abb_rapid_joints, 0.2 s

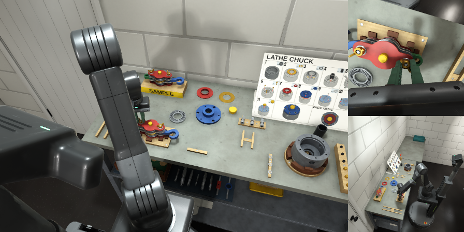R joints -35 33 102 0 45 16, 434 183 96, 0 0 -100, -32 95 0, 17. Torso joints 502. Base. Camera -204 -214 921, 63 23 -75, 28 -96 -7
MoveAbsJ [-35.1,33.0,102.3,-0.1,44.7,16.5], vmax, fine, tool0;
g_MoveTo 16.8;
Set_torso [502.4];
Set_base [0.0,0.0,0.0];

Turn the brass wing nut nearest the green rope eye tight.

MoveAbsJ [-35.1,33.0,102.3,-0.1,44.7,16.6], vmax, fine, tool0;
g_MoveTo 7.6;
Set_base [-0.2,-0.1,0.0];
